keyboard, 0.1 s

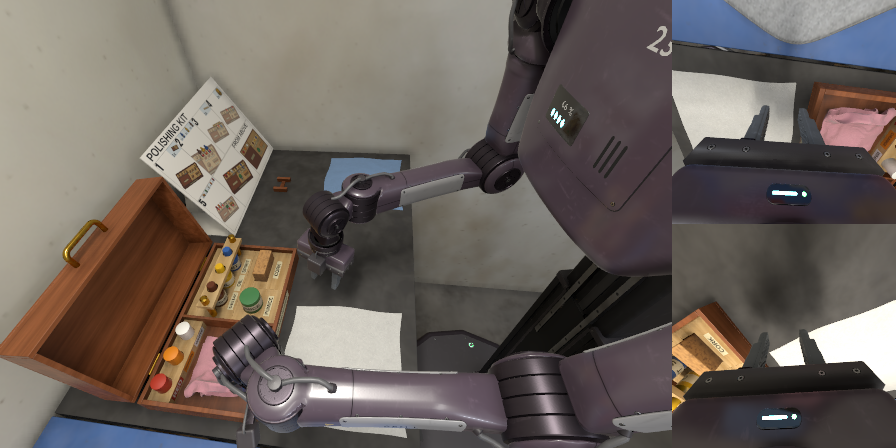R -56 627 407, -8 100 0, 86 7 -50, 43. L -129 620 164, 3 100 0, -99 3 10, 41. Base. Camera 1508, -4 74 67, 100 5 0

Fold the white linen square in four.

R> a7 s9 q3 l1 L> f1
